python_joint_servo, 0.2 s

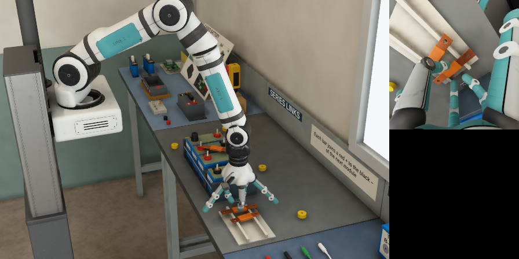R joints 29 54 106 0 21 -110, 490 -234 892, 0 0 -100, 15 99 0, 36, tips 0 -26 146, 112 -37 130, 15 21 146, -15 21 146, -112 -36 130. Torso joints 862. Base. Camera -42 -1555 1858, 26 86 -44, 95 -30 -3
arm.servo_j([0.500, 0.934, 1.841, 0.007, 0.364, -1.923])
arm.gripper.move(0.036)
arm.move_thumb(0.000, -0.026, 0.146)
arm.move_index(0.112, -0.037, 0.130)
arm.move_middle(0.015, 0.021, 0.146)
arm.move_ring(-0.015, 0.021, 0.146)
arm.move_little(-0.112, -0.036, 0.130)
torso.move(0.862)
base.move(0.000, 0.000, 0.000)

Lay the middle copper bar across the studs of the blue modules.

arm.servo_j([0.501, 0.970, 1.826, 0.008, 0.342, -1.925])
arm.move_middle(0.016, 0.022, 0.147)
